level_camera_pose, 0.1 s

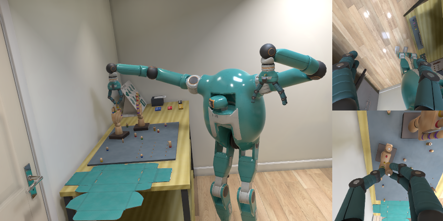R -393 447 2034, -1 100 2, 100 1 -1, 7, tips 0 -13 145, 12 12 146, -12 11 146. L 453 383 1412, 0 100 0, -83 0 56, 126, tips 0 75 145, 12 -74 147, -12 -74 147. Base. Camera 1560, -3 26 97, 99 11 0
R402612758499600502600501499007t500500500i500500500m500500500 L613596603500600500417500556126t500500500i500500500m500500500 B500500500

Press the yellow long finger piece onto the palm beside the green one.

R401612759499600502600501499000t500506497i500495499m500495498
